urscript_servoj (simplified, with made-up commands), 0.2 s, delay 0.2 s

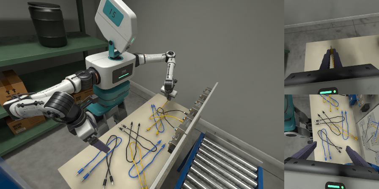R joints 80 87 -51 101 116 -104 -50, 374 -400 249, 12 38 -92, 96 -30 0, 128. L joints 107 45 -120 114 80 -99 156, 411 344 66, 0 54 -84, 100 0 0, 13. Torso joints 370. Base. Camera 672 -615 764, -40 70 -59, 81 58 14
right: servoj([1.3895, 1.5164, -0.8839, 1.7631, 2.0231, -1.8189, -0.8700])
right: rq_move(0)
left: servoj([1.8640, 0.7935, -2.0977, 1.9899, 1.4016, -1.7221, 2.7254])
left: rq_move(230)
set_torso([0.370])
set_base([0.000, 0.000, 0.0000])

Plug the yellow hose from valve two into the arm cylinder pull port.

left: servoj([1.8747, 0.7965, -2.0923, 2.0004, 1.3998, -1.7278, 2.7095])
left: rq_move(255)
